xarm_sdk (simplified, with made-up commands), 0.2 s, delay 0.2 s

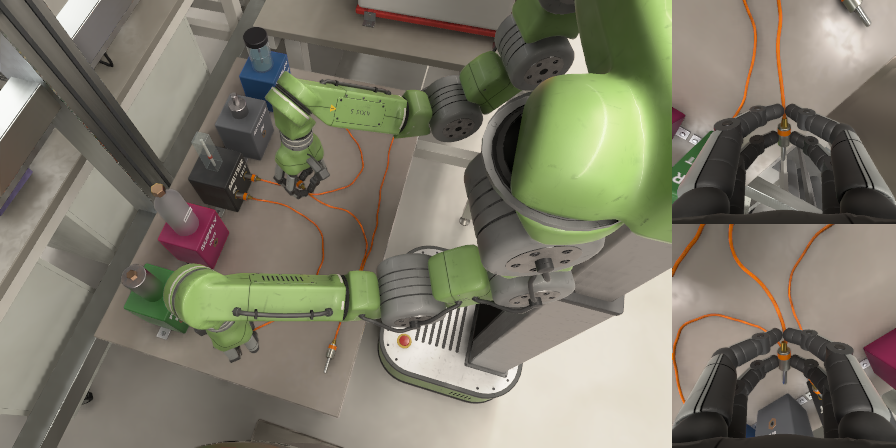R 448 8 86, 3 10 -99, 55 83 10, 0, tips 18 -9 145, 18 7 144, -18 13 146, -18 -13 146. L 453 343 86, 0 1 -100, -64 77 1, 0, tips 19 8 145, 18 -8 144, -18 -13 146, -18 14 146. Base. Camera 181 453 962, 18 -39 -90, -95 -30 -6
right.set_servo_cartesian([448.3, 7.8, 86.1, 174.0, -1.8, 146.4])
right.set_gripper_position(0)
right.move_thumb(18.3, -8.9, 144.6)
right.move_index(18.4, 6.9, 143.9)
right.move_middle(-18.4, 13.0, 146.1)
right.move_ring(-18.4, -13.0, 146.2)
left.set_servo_cartesian([452.8, 343.1, 85.6, 179.6, 0.0, -140.3])
left.set_gripper_position(2)
left.move_thumb(18.6, 8.4, 144.7)
left.move_index(18.4, -7.8, 144.2)
left.move_middle(-18.4, -12.7, 145.7)
left.move_ring(-18.4, 13.5, 145.7)
base.move(0.0, 0.0, 0.0)

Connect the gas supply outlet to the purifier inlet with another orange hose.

right.set_servo_cartesian([485.1, 94.0, 85.5, 170.5, -1.1, 164.4])
right.move_thumb(18.2, -0.7, 140.8)
right.move_index(18.4, -5.9, 137.9)
right.move_middle(-18.4, -6.0, 137.4)
right.move_ring(-18.4, 7.3, 137.2)
left.set_servo_cartesian([490.9, 343.6, 85.6, 179.9, 0.2, -158.2])
left.set_gripper_position(0)
left.move_thumb(18.5, -1.1, 140.3)
left.move_index(18.4, 6.0, 137.7)
left.move_middle(-18.4, 6.5, 137.2)
left.move_ring(-18.4, -5.9, 137.2)
